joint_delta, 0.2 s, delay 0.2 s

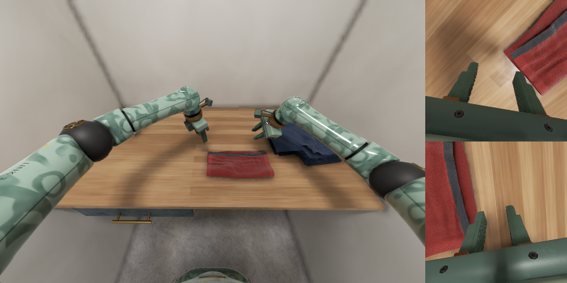R joints 66 37 -57 80 90 -79 -44, 631 -199 927, 38 34 -86, 90 9 43, 30. L joints 84 12 -81 60 101 -91 18, 618 51 927, 17 -15 -97, -83 -55 -6, 52. Torso joints 332. Base. Head 0 46. Camera 149 0 1369, 70 0 -72, 0 -100 0

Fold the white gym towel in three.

R478496512538437568466500 L519501486483532461671500 B500500500
